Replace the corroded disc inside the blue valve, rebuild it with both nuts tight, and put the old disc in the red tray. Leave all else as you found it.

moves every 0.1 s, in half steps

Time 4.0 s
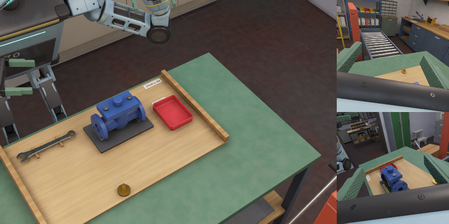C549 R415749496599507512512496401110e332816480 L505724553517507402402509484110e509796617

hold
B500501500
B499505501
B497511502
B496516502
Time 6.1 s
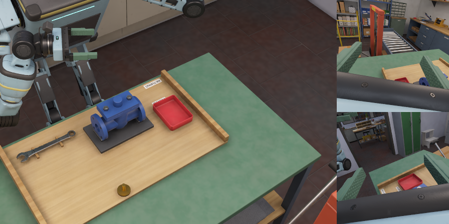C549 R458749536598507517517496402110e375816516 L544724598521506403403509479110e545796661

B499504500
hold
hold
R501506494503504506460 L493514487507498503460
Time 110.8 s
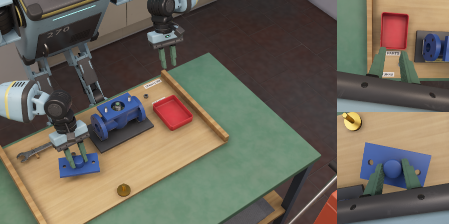C549 R447816463525591466418500442034e358765498 L518782548517592465410500457026e548746632

R491558487500506500500e500522500
R495542495e500518500
R498522498500502498500e500508500
R498514500
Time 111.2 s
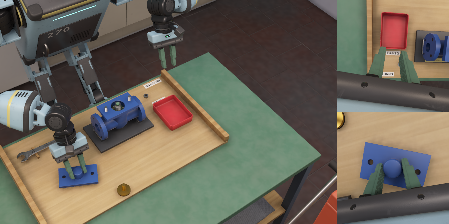C549 R446827461524591465417501445034e358769498 L518782548517592465410500457026e548746632

R500508502
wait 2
R500496500500500500500
hold
L500500500
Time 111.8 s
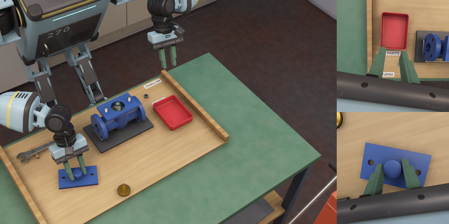C549 R446827461524591465416501445034e358770498 L518782548517592465410500457026e548746632

hold
R500500500500500500522
hold
hold
hold
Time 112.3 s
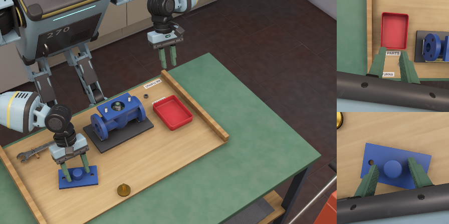C549 R446827461524591465416501445056e358770498 L518782548517592465410500457026e548746632

hold
R499494504
R500484508500498502500
R503468514500496500500
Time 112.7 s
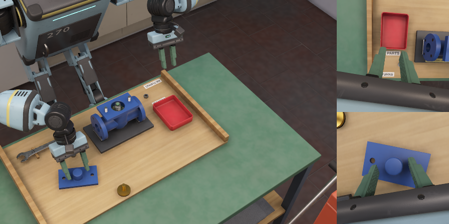C549 R446825462524591466417500444056e358769498 L518782548517592465410500457026e548746632

R506454523500496500477
R513440534500492500500
R519430545500488500500
R525424554500486500500
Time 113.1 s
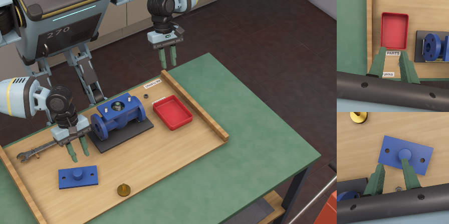C549 R449811471526591467421501439033e358764498 L518782548517592465410500457026e548746632

R530420559500484500500e520456500
R532420563500482502500e527456501
R533424567500480502500e529462503
R534438571500480500500
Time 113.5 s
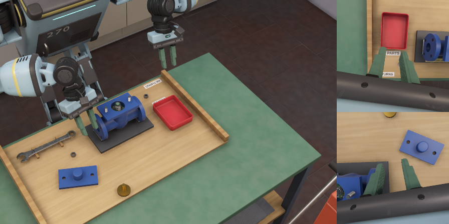C549 R456793485530591471431500428033e363755498 L518782548517592465410500457026e548746632

R537452574500482500500
R540472582500484502500
R545484587500482500500
R543498585502482500500
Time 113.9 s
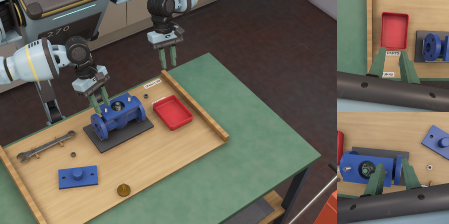C549 R466788503534591475441500419033e372751499 L518782548517592465410500457026e548746632

R537506578500484500500e544494506
R531510565500488500500e538492507
R524508550500490500500
R516502530
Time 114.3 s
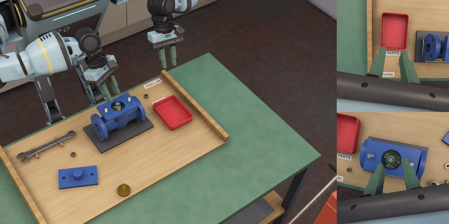C549 R472790517536591478449499414033e381750500 L518782548517592465410500457026e548746632

R506504511
hold
hold
R504512497
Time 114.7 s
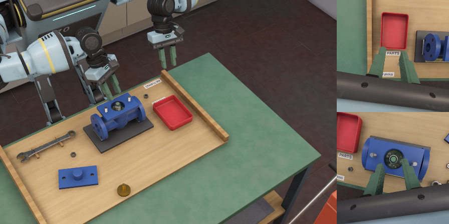C549 R473790517536591478449500414033e382750500 L518782548517592465410500457026e548746632

R509524494
R513532491
R515534491
R511528494
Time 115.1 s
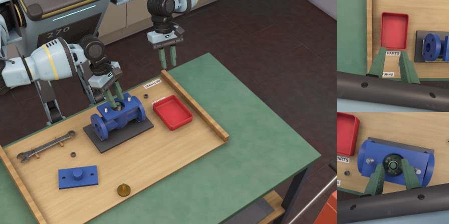C549 R475797515536591478449500414033e384754500 L518782548517592465410500457026e548746632

R507518497
R504508497
hold
hold
R500500500500500500480
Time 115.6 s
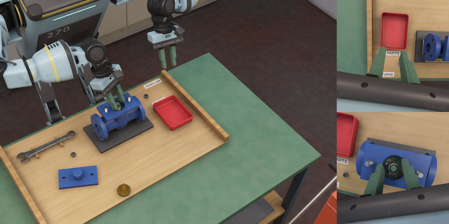C549 R476799515536591478449500414033e385755500 L518782548517592465410500457026e548746632

hold
hold
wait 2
R500500500500500500492
R500498500
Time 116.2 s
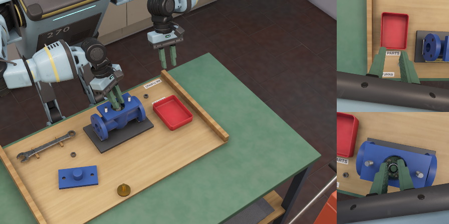C549 R476799515536591478449500414019e385755500 L518782548517592465410500457026e548746632

R500492500
R500486500
R500482500
R500478500
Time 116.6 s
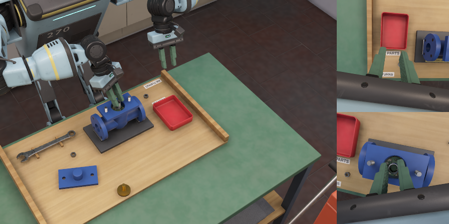C549 R476796515536591478449500414019e385754500 L518782548517592465410500457026e548746632

R500474500
R500474500
R500476500
R500480500
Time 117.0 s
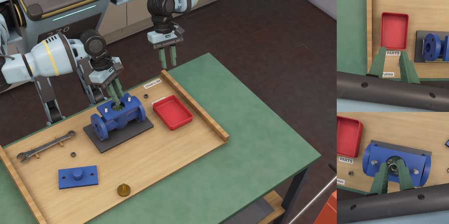C549 R476790515536591478449500414019e385751501 L518782548517592465410500457026e548746632

R500484500
R500490500
hold
hold
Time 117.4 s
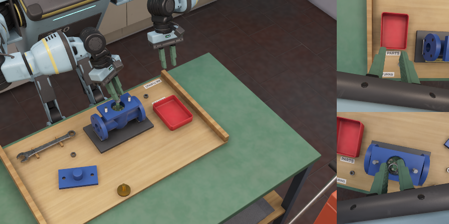C549 R476788515536591478449500414019e385750501 L518782548517592465410500457026e548746632

R485494487500504500500
R470488473500508500500
R456482462500512500500
R449482455500514500500e445492490
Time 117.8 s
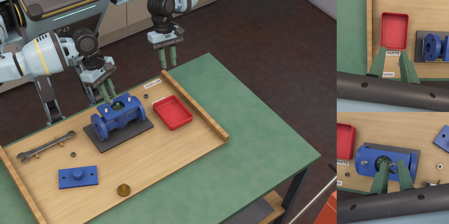C549 R469785508535591476443500418019e379750500 L518782548517592465410500457026e548746632

R441488446502516500500e438492496
R436498441500518502500
R433510439500520502500
R434522441500520500500
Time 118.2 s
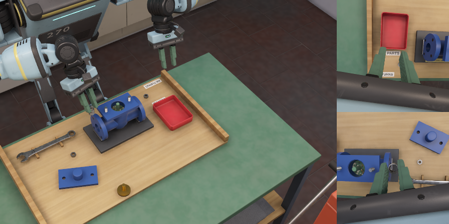C549 R454786496530591472432500427019e365750499 L518782548517592465410500457026e548746632

R434538443500520500500
R437548445500520500500
R439554445500520500500
R437556445498520500500
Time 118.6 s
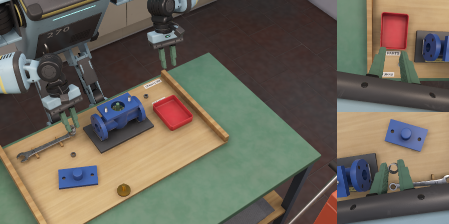C549 R442795485526591468422500437019e351756499 L518782548517592465410500457026e548746632

R437556445498520500500e447518510
R439556445500520500500
R439556445500518500500
R439558447500518500500
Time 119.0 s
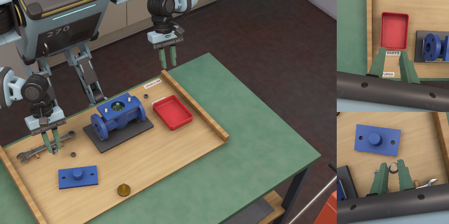C549 R426810471521591463413500451019e340761502 L518782548517592465410500457026e548746632

R446554453500518500500
R454552460500516500500
R461546469500512500500
R473540477500508500500
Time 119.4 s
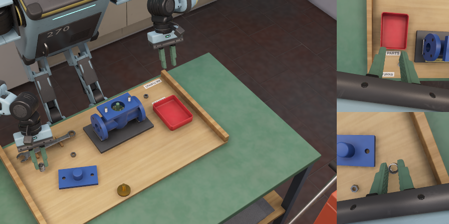C549 R416821463517591462408500460019e333766504 L518782548517592465410500457026e548746632

R485532485
R493526495
R498518498
R500512500
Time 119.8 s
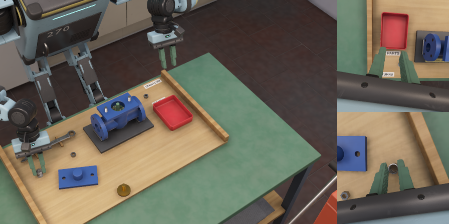C549 R414825462516591461408500461019e332768505 L518782548517592465410500457026e548746632

hold
hold
R500500500500500500500
hold
hold
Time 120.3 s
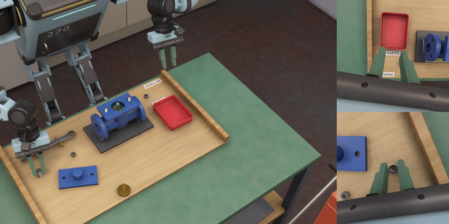C549 R414825462516591461408500461019e332768505 L518782548517592465410500457026e548746632

hold
R500500500500500500513 L481502487498504500500
L463506475498510500500
R500492502 L448510461498514500500
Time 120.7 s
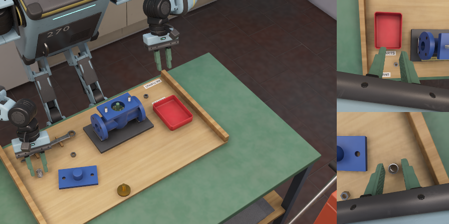C549 R414825462516591461408500461032e332768505 L513783545515592464408500462026e548746629

R501482506 L438510453498516498500
R502470512 L427512447498520498500
R505460517500498500494 L418512442498522500500e466496427
R513444526502494502500 L413512439496524501500e462498428
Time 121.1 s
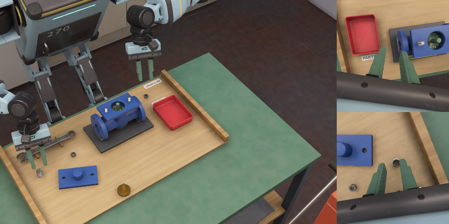C549 R415817465517591461408500460026e332766505 L496785533510591460403500476026e542746614

R519434533502492502500 L415512439496524499500e456500427
R524430540502490502500 L422514446498520498500e460502438
R529426543502490500500 L432510452498518500500
R531424547502490500500 L446508461498514500500
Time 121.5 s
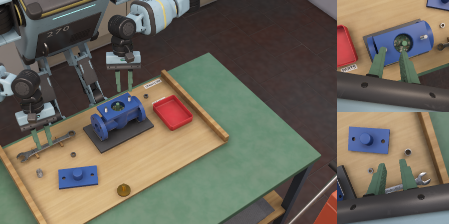C549 R421802474519591464411500454026e334761504 L479788521504591458400500491026e532746600

R532426549502488502500 L458508471498512500500
R529432543502488502500 L477502484
R524442538502490502500 L493500495498502500500
R520452529502494502500e524470495
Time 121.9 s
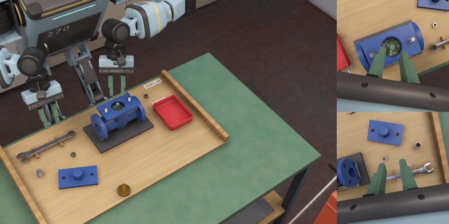C549 R427787483521592467416500446026e340755502 L475789518502590457400500496026e528747596

R517462523500494500500
R509480513500496500500
hold
hold
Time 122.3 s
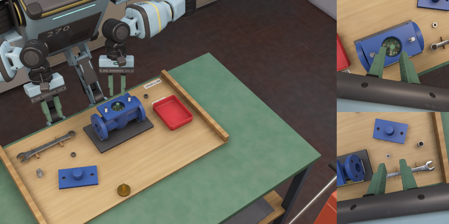C549 R429784485522592468417500445026e342752502 L475789518502590457400500496026e529747596

R500500500
hold
L502504498
L501512494
L500522490
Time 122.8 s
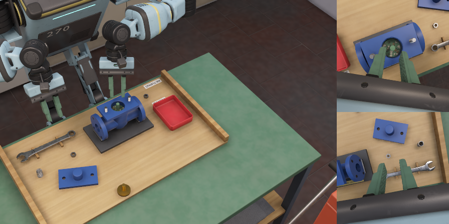C549 R429783485522592468417500445026e342752502 L475791517502590457400500495026e528748596

L501526485
L501526485
L500524488
L500520492
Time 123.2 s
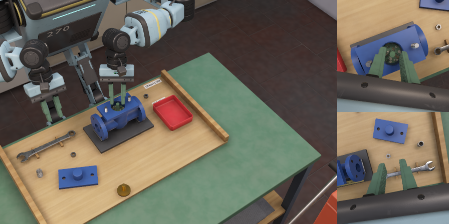C549 R429783485522592468417500445026e342752502 L475796514502590457400500495026e527751594

L501514494
L501508496
hold
hold
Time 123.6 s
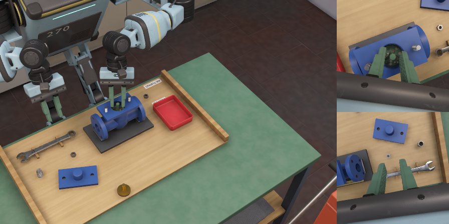C549 R429783485522592468417500445026e342752502 L475798514502590457400500495026e527752593

L500500500500500500474
hold
hold
hold
L500498500
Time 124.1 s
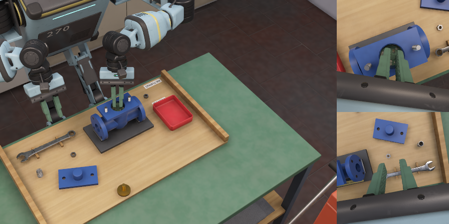C549 R429783485522592468417500445026e342752502 L475798514502590457400500495011e527752593

L500494500
L500486500
L500478500
L500474500
